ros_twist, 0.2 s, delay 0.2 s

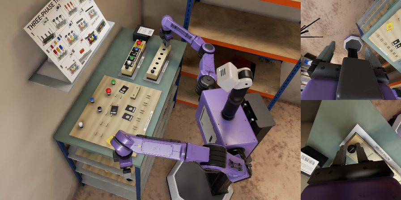R 159 -811 88, -6 -10 -99, -35 93 -7, 34. L 564 161 320, 0 0 -100, 0 -100 0, 94. Base. Camera 569 610 1397, -13 -58 -81, -98 18 3

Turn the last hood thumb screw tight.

right_twist: {linear: {x: 0.005, y: 0.000, z: 0.001}, angular: {x: 0.01, y: 0.01, z: 2.18}}
right_gripper: {position: 0.034}
left_twist: {linear: {x: 0.000, y: 0.000, z: 0.000}, angular: {x: 0.00, y: 0.00, z: 0.00}}
left_gripper: {position: 0.094}
cmd_vel: {linear: {x: 0.000, y: 0.000}, angular: {z: 0.00}}
